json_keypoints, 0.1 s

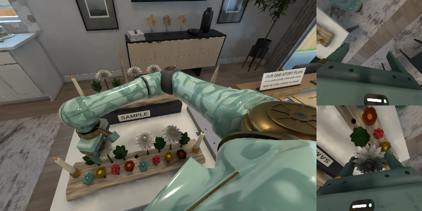R 410 -54 155, 0 0 -100, -64 77 0, 81. L 326 424 309, 0 0 -100, 0 100 0, 110. Base. Head -43 44. Camera 107 -56 604, 52 -49 -70, -68 -73 0
{"right": {"points": [410.6, -54.3, 275.1, 442.9, -92.9, 155.0, 377.8, -15.2, 155.2]}, "left": {"points": [326.5, 424.2, 428.9, 326.2, 488.9, 308.8, 326.3, 358.9, 309.1]}, "base": [0.0, 0.0, 0.000], "head": [-0.753, 0.773]}

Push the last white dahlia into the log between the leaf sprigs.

{"right": {"points": [410.8, -54.6, 273.4, 442.0, -91.7, 153.3, 379.3, -17.0, 153.5]}, "left": {"points": [326.3, 424.0, 429.0, 325.9, 488.8, 308.9, 326.0, 358.8, 309.2]}, "base": [0.1, 0.1, 0.000], "head": [-0.752, 0.773]}
